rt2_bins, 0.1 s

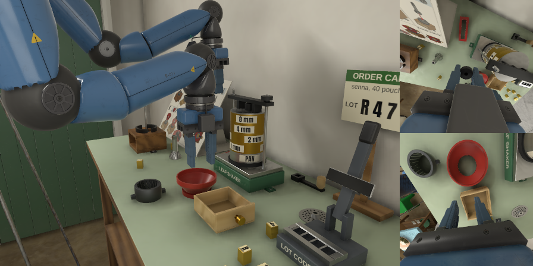R 438 -85 122, 0 -1 -100, 100 -10 0, 38. L 610 140 253, 5 -4 -100, 15 -99 5, 29. Base. Camera 147 -641 361, 45 85 -27, 88 -47 -2

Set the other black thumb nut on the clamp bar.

0 128 128 128 128 128 128 151 137 121 136 128 130 151 254 128 128 128
